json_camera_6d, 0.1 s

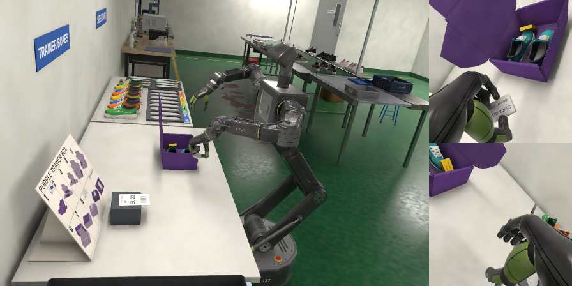R -94 -210 2203, -15 92 37, -91 2 -41, 57, tips 15 11 124, 21 83 125, 4 83 125, -13 83 121, -28 86 109. L -77 64 1653, -10 91 40, 88 27 -40, 18, tips 16 -24 107, 17 -68 108, 7 -45 65, -10 -42 57, -22 -41 53. Base. Camera 839, 12 -91 -39
{"right": {"position": [-0.094, -0.210, 2.203], "rotation": [0.387, 0.400, -0.831, -0.910, 0.019, -0.415], "gripper": 0.057, "thumb": [0.015, 0.011, 0.124], "index": [0.021, 0.083, 0.125], "middle": [0.004, 0.083, 0.125], "ring": [-0.013, 0.083, 0.121], "little": [-0.028, 0.086, 0.109]}, "left": {"position": [-0.077, 0.064, 1.653], "rotation": [0.468, -0.308, 0.828, 0.878, 0.268, -0.396], "gripper": 0.018, "thumb": [0.016, -0.024, 0.107], "index": [0.017, -0.068, 0.108], "middle": [0.007, -0.045, 0.065], "ring": [-0.010, -0.042, 0.057], "little": [-0.022, -0.041, 0.053]}, "base": [0.000, 0.000, 0.000]}

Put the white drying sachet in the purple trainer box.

{"right": {"position": [-0.095, -0.210, 2.203], "rotation": [0.387, 0.399, -0.831, -0.910, 0.018, -0.415], "gripper": 0.057, "thumb": [0.015, 0.011, 0.124], "index": [0.021, 0.083, 0.125], "middle": [0.004, 0.084, 0.125], "ring": [-0.012, 0.084, 0.121], "little": [-0.028, 0.085, 0.110]}, "left": {"position": [-0.095, 0.045, 1.696], "rotation": [0.599, -0.262, 0.757, 0.793, 0.321, -0.517], "gripper": 0.003, "thumb": [0.015, -0.026, 0.106], "index": [0.017, -0.063, 0.107], "middle": [0.007, -0.045, 0.065], "ring": [-0.011, -0.043, 0.057], "little": [-0.021, -0.041, 0.053]}, "base": [0.000, 0.000, 0.000]}
